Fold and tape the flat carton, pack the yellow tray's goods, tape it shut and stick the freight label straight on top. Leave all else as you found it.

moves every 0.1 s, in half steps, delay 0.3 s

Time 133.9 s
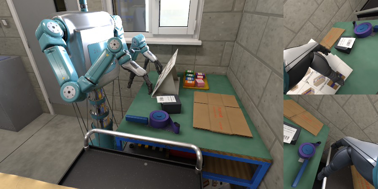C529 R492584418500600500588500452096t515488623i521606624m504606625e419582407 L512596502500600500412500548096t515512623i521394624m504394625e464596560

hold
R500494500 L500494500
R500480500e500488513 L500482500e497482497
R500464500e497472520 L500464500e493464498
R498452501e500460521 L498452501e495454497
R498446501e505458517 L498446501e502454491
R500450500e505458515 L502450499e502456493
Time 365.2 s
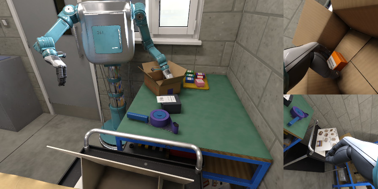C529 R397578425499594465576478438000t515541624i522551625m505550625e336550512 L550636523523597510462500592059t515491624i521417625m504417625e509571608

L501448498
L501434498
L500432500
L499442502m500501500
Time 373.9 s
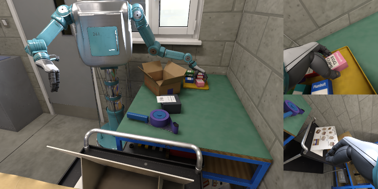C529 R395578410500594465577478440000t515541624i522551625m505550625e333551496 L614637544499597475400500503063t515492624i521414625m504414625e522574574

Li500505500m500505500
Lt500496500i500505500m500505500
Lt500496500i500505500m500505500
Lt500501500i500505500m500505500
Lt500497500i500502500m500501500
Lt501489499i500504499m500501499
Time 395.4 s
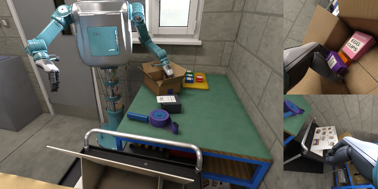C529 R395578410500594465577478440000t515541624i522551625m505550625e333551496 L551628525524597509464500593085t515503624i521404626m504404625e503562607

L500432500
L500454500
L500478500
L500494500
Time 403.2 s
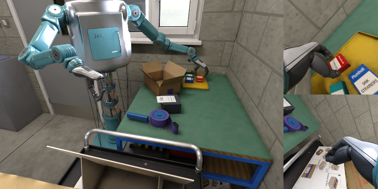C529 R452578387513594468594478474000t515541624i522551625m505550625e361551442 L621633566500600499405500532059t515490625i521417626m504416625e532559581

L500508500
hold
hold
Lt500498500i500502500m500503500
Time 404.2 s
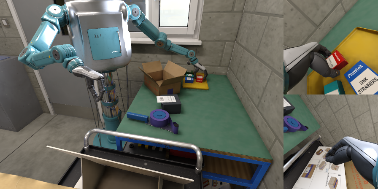C529 R452578387513594468594478474000t515541624i522551625m505550625e361551442 L621638566500600500405500532052t515487625i521420626m504420625e535558576

Lt500491499i500504499m500502499
Lt500485497i500508498m500503498
Lt501483497i500510498m500505498
Lt501483497i500511498m500507499
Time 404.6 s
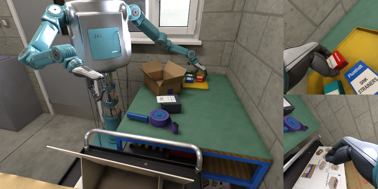C529 R452578387513594468594478474000t515541624i522551625m505550625e361551442 L621638566500600500405500532047t516486625i521424626m504424626e535558576

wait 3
L500498500
L502484499
L500464500
L497434499499502503500
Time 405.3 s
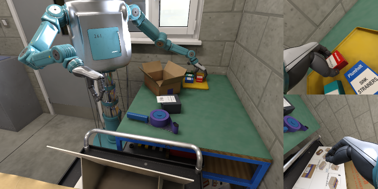C529 R452578387513594468594478474000t515541624i522551625m505550625e361551442 L621638566500600500405500532045t515484624i521424625m504424625e535558576

L491410496497504507500
L481396492493510511500
L472394489490514515500
L463396485488518519500
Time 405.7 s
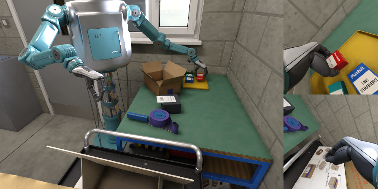C529 R452578387513594468594478474000t515541624i522551625m505550625e361551442 L621631566499600500405499532045t515484624i521424625m504424626e532559582

L458398481486520523500
L450404474486522523500
L441410468486524520500
L430424461486528515500
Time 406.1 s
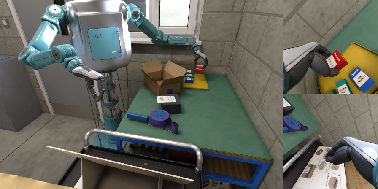C529 R452578387513594468594478474000t515541624i522551625m505550625e361551442 L615609563489599494409493541045t515484624i521424625m504424626e529555593

L421438454486530511500
L413456449485530507500
L409470445485530502500
L404482446486530499500
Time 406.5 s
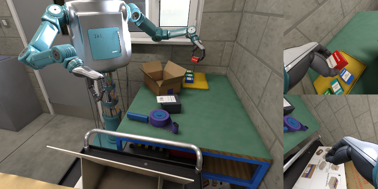C529 R452578387513594468594478474000t515541624i522551625m505550625e361551442 L602591556475596488419486557045t515484624i521424625m504424626e529551599

L401490448486530497500
L397502453489528493500
L393514462491528489500
L395532477495526484500
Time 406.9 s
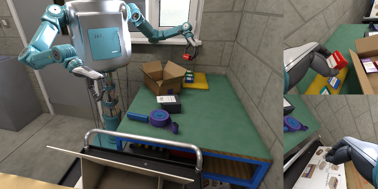C529 R452578387513594468594478474000t515541624i522551625m505550625e361551442 L583584546471595485433491574045t515484624i521424625m504424626e521556601

L401546490499522482500
L406562503505516481500
L415570514511514479500
L422574521513512478500t502484497i499511498m500507498
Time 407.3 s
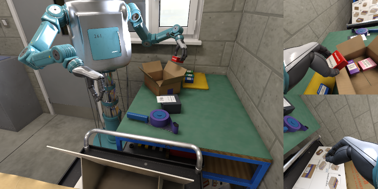C529 R452578387513594468594478474000t515541624i522551625m505550625e361551442 L562587538477596486448500586045t515484624i521424625m504424626e506563604

L430572523513508478500e410478529
L448556518511506484500e443464537
L466536513508504490500e473466533
L485518507e490480518
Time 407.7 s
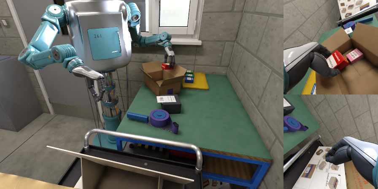C529 R452578387513594468594478474000t515541624i522551625m505550625e361551442 L544601541491599494458502591045t515484624i521424625m504424626e484565607

Le498494508
L500498500500500500500
L500498500
L500502500
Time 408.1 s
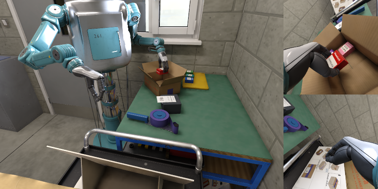C529 R452578387513594468594478474000t515541624i522551625m505550625e361551442 L536610544499600500461500592045t516484624i521424625m504424625e476559613

L500514500500502500500
L499530498500504500500
L499554498500506500500
L499572498
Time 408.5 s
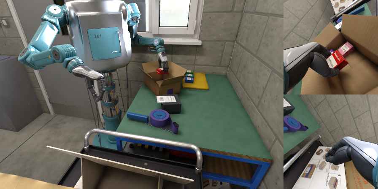C529 R452578387513594468594478474000t515541624i522551625m505550625e361551442 L536610544499600500461500592045t516484624i521424625m504424625e476559613

L497580499e505510490
L497578499e514504496
L500562500t500483497e517504497
L500544500e508508493
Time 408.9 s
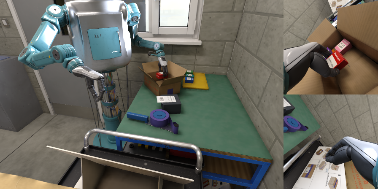C529 R452578387513594468594478474000t515541624i522551625m505550625e361551442 L536621543499600500463500593045t516484624i521424625m504424625e476561612

L500528500
L500518500
L500508500
hold
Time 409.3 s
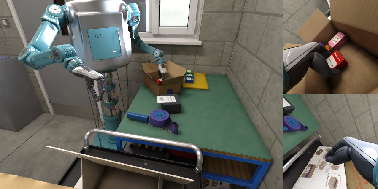C529 R452578387513594468594478474000t515541624i522551625m505550625e361551442 L536634543500600500464500593045t516484624i521424625m504424625e479562610

hold
Lt500488498i500508499m500505499
Lt500496500i500503500m500502500
Lt500501500i500499500m500499500
Lt500501500i500499500m500499500
Lt500501500i500498500m500498500
Lt500502500i500498500m500497500
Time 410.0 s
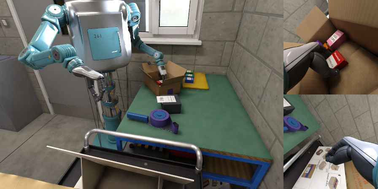C529 R452578387513594468594478474000t515541624i522551625m505550625e361551442 L536637543500600500464500593046t516485624i521424625m504424625e479563610

L500500500t500505500i500494500m500493500
Lt500504500m500493500
Lm500496500
Lt499500500
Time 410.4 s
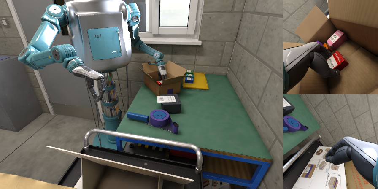C529 R452578387513594468594478474000t515541624i522551625m505550625e361551442 L536637543500600500463500593050t516487624i521422625m504422626e479563610

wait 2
L500498500
L500484500
L500466500
L502440499
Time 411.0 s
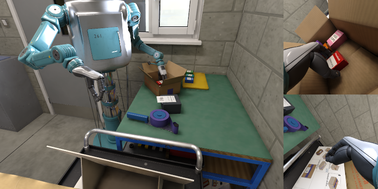C529 R452578387513594468594478474000t515541624i522551625m505550625e361551442 L536637543500600500464500593059t515490624i521417625m504416626e479563610

L504416500500498500500
L515404498500492500500
L529404494500484500500e508496505
L544410492498474501500e518510491
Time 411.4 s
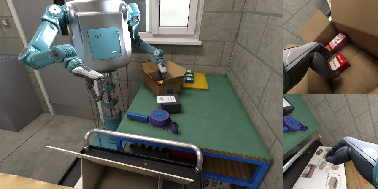C529 R452578387513594468594478474000t515541624i522551625m505550625e361551442 L536629543500600500463500593059t515490624i521417625m504416626e479561612

L556416492498468501500e527518483
L562424498497464499500
L562430507496464498500
L564440517495464499500
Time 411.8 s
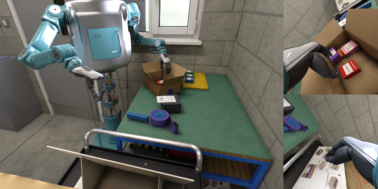C529 R452578387513594468594478474000t515541624i522551625m505550625e361551442 L542609542500600500453500588059t515490624i521417625m504416626e480559613

L567452525493464500500
L572474534491464501500
L576494536489464502500
L580518536489466504500
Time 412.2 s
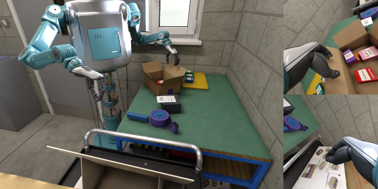C529 R452578387513594468594478474000t515541624i522551625m505550625e361551442 L555594544501600497432503573059t515490624i521417625m504416626e487562610

L582540535491468508500
L580560531491472508500
L575572527491476508500
L567584525491480508500
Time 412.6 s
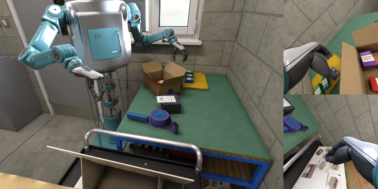C529 R452578387513594468594478474000t515541624i522551625m505550625e361551442 L571592550500599489415506553059t515490624i521417625m504416626e493565607

L560588522492482507500
L556590520491482505500
L550586517493484504500
L538566512495490503500
